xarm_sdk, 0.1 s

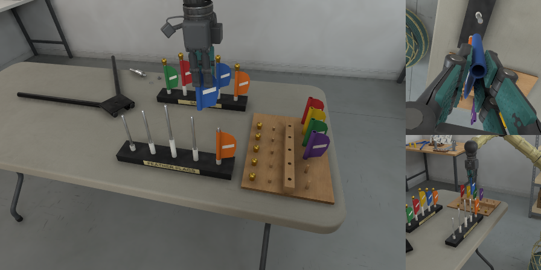R 749 -116 1081, -2 -2 -100, 75 -66 0, 15. Camera 235 129 1394, 68 -31 -66, -45 -89 -5
arm.set_servo_cartesian([748.9, -115.5, 1081.3, -179.8, 1.4, 48.7])
arm.set_gripper_position(111)

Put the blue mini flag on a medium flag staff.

arm.set_servo_cartesian([765.2, -101.8, 1078.0, -180.1, 1.0, 48.6])
arm.set_gripper_position(0)
